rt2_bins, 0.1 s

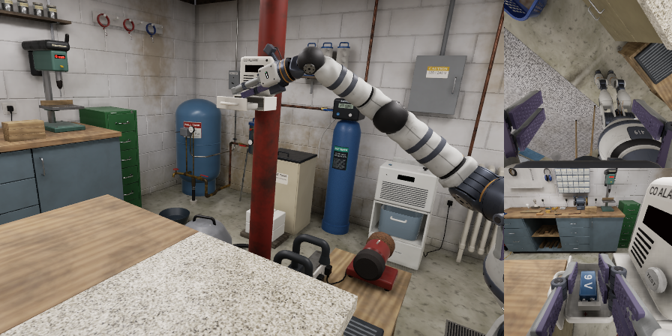R 610 -510 399, 66 -65 -36, -71 -71 -1, 31. L 365 220 226, -12 0 -99, 0 -100 0, 120. Camera 756 445 432, -19 -94 -27, -98 18 4

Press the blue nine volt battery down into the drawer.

0 128 128 128 128 128 128 190 128 128 128 128 128 128 0
